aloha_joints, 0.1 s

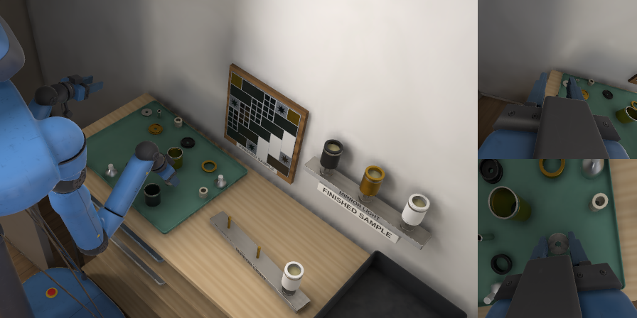R joints -12 2 121 -6 -98 13, 503 -151 63, 43 -1 -90, -5 -100 -1, 43. L joints 8 -11 142 1 -60 0, 518 272 233, 94 12 -32, 12 -99 0, 42. Torso joints 680. Base. Camera -368 -1126 1573, 54 42 -73, 68 -73 8
[0.132, -0.191, 2.486, 0.009, -1.047, -0.004, 0.44, -0.206, 0.027, 2.120, -0.104, -1.707, 0.226, 0.45, 0.680, 0.000, 0.000, 0.000]

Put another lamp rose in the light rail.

[0.132, -0.191, 2.485, 0.009, -1.048, -0.004, 0.44, -0.056, 0.027, 2.158, -0.058, -1.739, 0.120, 0.32, 0.680, 0.000, 0.000, 0.000]
